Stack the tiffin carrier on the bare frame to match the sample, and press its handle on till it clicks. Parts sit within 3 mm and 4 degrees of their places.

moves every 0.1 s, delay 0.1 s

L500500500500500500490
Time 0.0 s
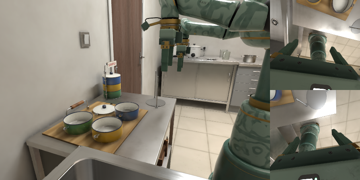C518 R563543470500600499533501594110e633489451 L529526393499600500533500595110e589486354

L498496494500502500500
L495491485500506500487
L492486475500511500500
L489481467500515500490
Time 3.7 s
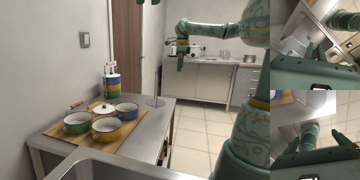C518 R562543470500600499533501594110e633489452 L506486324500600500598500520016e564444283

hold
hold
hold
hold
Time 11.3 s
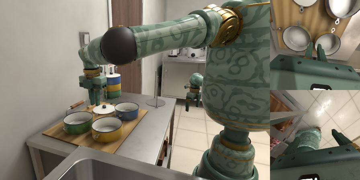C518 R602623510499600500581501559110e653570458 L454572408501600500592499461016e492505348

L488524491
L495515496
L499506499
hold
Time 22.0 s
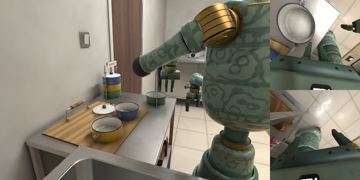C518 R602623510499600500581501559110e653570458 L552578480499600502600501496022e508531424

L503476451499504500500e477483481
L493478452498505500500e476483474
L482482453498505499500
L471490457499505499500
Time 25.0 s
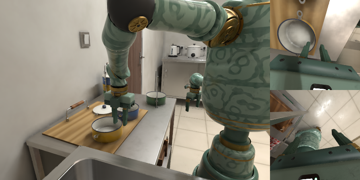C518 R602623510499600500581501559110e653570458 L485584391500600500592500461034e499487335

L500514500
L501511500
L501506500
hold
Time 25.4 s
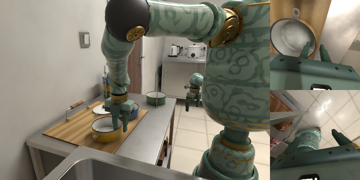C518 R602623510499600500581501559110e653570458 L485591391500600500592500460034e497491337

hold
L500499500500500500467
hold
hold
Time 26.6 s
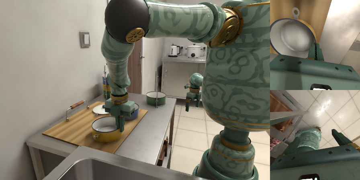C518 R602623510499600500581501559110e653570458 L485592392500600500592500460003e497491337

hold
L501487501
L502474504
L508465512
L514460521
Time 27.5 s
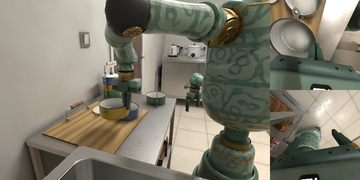C518 R602623510499600500581501559110e653570458 L491572402500600499592500462003e497489337

L525477539501496500500
L526478540500495500500e484533541
L526478541500494500500e484527548
L525478541501494500500
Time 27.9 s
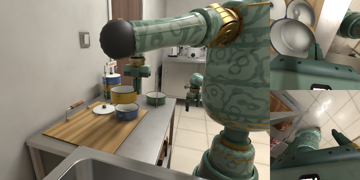C518 R601623510499600500581501559110e653570458 L504560421500600499595500469003e490503351

L525478540501494500500
L525477540500494500500
L526477540500494500500
L526478540501494500500
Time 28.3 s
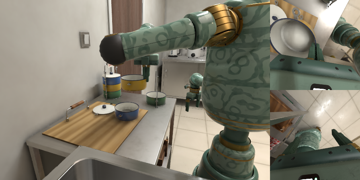C518 R601623510499600500581501559110e653570458 L514550439500600499598500478003e485509375

L526479540501494500500
L527481540501494500500
L527485541501494500500e512490551
L528488542501494500500e516492550
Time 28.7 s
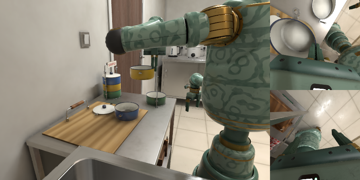C518 R602623510499600500581501559110e653570458 L526541457500600499599500487003e486502400

L529492542501495500500e520493548
L529495542501496500500e523495545
L528499541e526499542
L527503539501499501500e527504537
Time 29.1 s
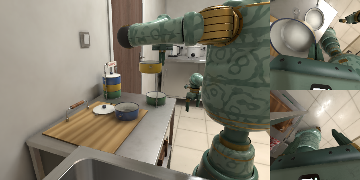C518 R602623510499600500581501559110e653570458 L538537476500600499600500495003e494499422

L521505531e523505528
L514506521
L507505511
L502503504
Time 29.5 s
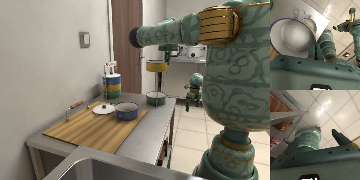C518 R602623510499600500581501559110e653570458 L548539491499600499600501496003e505500436

hold
L500500500
hold
hold
hold
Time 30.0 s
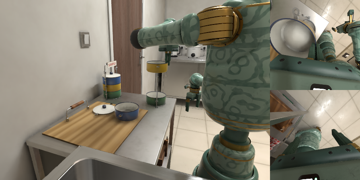C518 R602623510499600500581501559110e653570458 L549540492500600500600500496003e506501436

hold
L500499499
hold
L501499499
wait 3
L500511500
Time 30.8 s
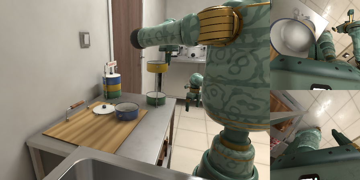C518 R602623510499600500581501559110e653570458 L549540492500600500600500496003e505501436

L500523500500499501500
L501524499
L501520499
L500515499
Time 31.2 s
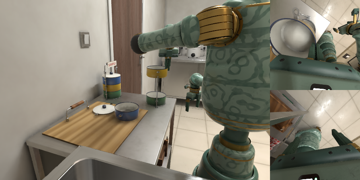C518 R602623510499600500581501559110e653570458 L549549492499600500600501497003e506507436

L500510499e502512498
L500508500
L500508500
L500510499
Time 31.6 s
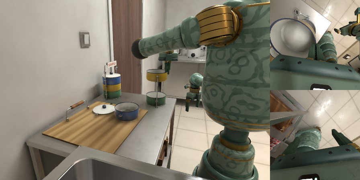C518 R602623510499600500581501559110e653570458 L549554492499600500600501497003e507512435

L500514499
L500523500
L501532500
L501536499
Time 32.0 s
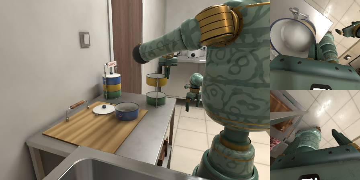C518 R602623510499600500581501559110e653570458 L549563492499600500600501497003e508518433

L500536499e510528492
L500528499
L500518499
L501512499
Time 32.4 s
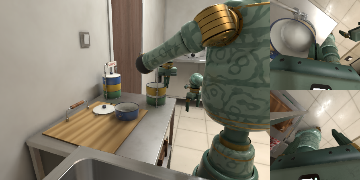C518 R602623510499600500581501559110e653570458 L549577492499600500600501497003e512529430

L500509500
L500505500
hold
hold
L500501499500500500519
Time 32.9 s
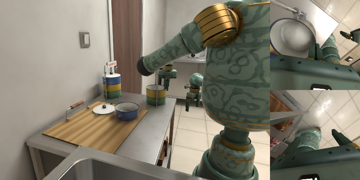C518 R602623510499600500581501559110e653570458 L549581492499600500600501497003e513531430

hold
L500500500
hold
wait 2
L500487500
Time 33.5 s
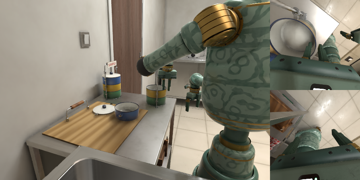C518 R602623510499600500581501559110e653570458 L549581492499600500600501497022e513531430

L499476499
L489474496500501500500
L476476492500502500500
L464481487500503500500e478490481
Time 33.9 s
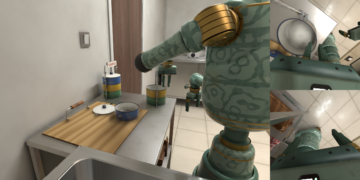C518 R602623510499600500581501559110e653570458 L547573491499600500600501496022e509526430

L456487483499505500500e477495474
L453492479499506499500e477497469
L456496476500507500506e479499466
L463501468500507500500e481501461
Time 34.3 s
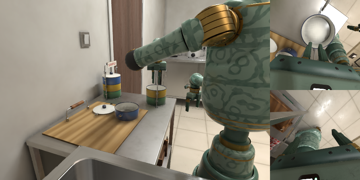C518 R602623510499600500581501559110e653570458 L529567484500600500599500489022e499523419

L470505460499508500505e483503456
L476507455499508500500
L481508453500507500500
L483510452500507500500
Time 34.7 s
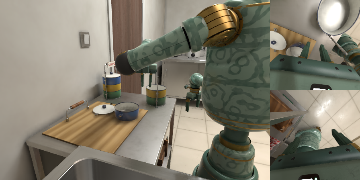C518 R602623510499600500581501559110e653570458 L514568467500600500597500477033e492524399

L484511452499507500500
L485514453499506500500
L486517457500504500500
L490518469500502500500
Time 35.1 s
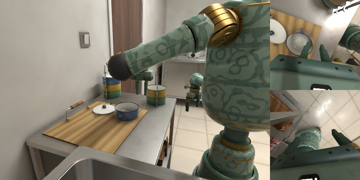C518 R602623510499600500581501559110e653570458 L507573446499600500594501467033e489523376

L494518481
L497512492e504505491
L499506497
hold
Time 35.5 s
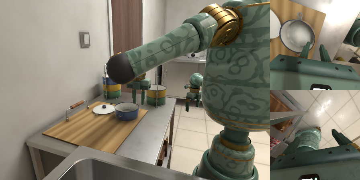C518 R602623510499600500581501559110e653570458 L504580436500600501594501465033e491523365

hold
hold
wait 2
L499509500499500499500
L499517500
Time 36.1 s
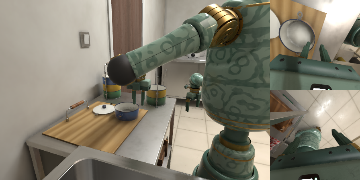C518 R602623510499600500581501559110e653570458 L504581436500600500594500465033e491523365

L499518500
L500516500
L500513499
L500510500
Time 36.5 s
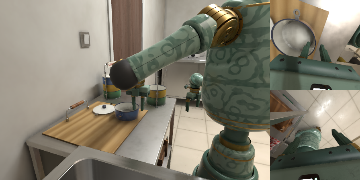C518 R602623510499600500581501559110e653570458 L503590436501600499594499466033e493527365

L501505500
hold
hold
L500500500500500500467
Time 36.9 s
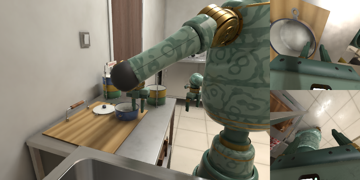C518 R602623510499600500581501559110e653570458 L503592436500600499594499465033e493528365

hold
hold
hold
hold
hold
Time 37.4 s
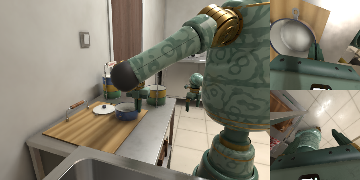C518 R602623510499600500581501559110e653570458 L503592436500600500594500466003e493528365

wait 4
L503488504
L506474510
L511465519
L516460526
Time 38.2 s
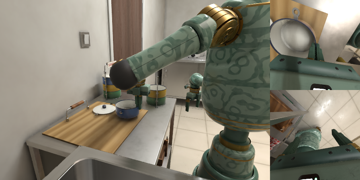C518 R601623510499600500581501559110e653570458 L504588437501600499594499466003e492527367

L518459529500498500500
L519459531500495500500
L519459532501494501500
L519459532501493501500
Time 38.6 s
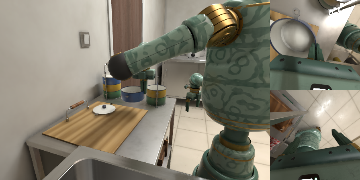C518 R602623510499600500581501559110e653570458 L512569450501600499595499469003e489522383

L520459531500492500500
L520459531500492500500
L522460531501492500500e505472541
L525464532501493500500e510474542
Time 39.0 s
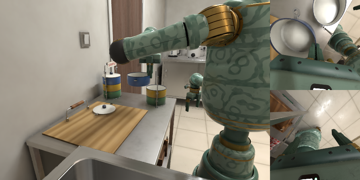C518 R602623510499600500581501559110e653570458 L521551464501600499598499481003e488511402

L531472533501493500500e515477543
L536480534501494501500e520482544
L539490533501495501500
L539498531501497500500
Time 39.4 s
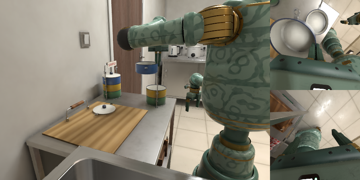C518 R602623510499600500581501559110e653570458 L534538479500600500600500492003e494500421

L531503525501499500500
L522506517
L512505509
L505502504
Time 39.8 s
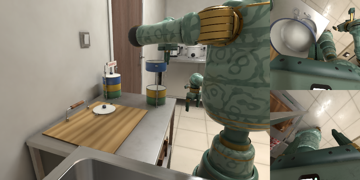C518 R602623510499600500581501559110e653570458 L547539490500600500600500495003e504499435

L501500501
L501500500
hold
hold
hold
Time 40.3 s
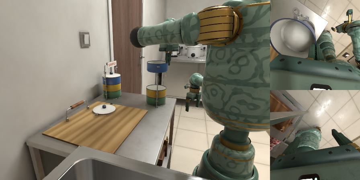C518 R602623510499600500581501559110e653570458 L549540492501600500600499495003e505500436

L499511499500498501500e502511500
L499522499499498502500e503518500
L499524500e503518499
L500520500500499501500e502516498
